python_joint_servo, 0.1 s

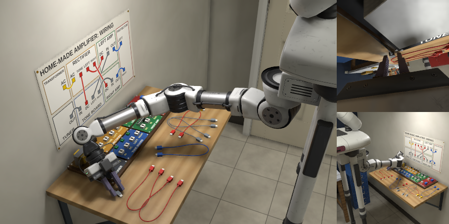R joints 11 78 -94 61 123 -97 69, 688 276 20, -67 22 -71, -31 -95 0, 25. Torso joints 678. Base. Camera 150 935 959, 36 -72 -59, -90 -43 -3
arm.servo_j([0.186, 1.355, -1.634, 1.071, 2.144, -1.700, 1.210])
arm.gripper.move(0.025)
torso.move(0.678)
base.move(0.000, 0.000, 0.000)

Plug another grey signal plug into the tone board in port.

arm.servo_j([0.186, 1.355, -1.635, 1.071, 2.143, -1.700, 1.209])
arm.gripper.move(0.000)
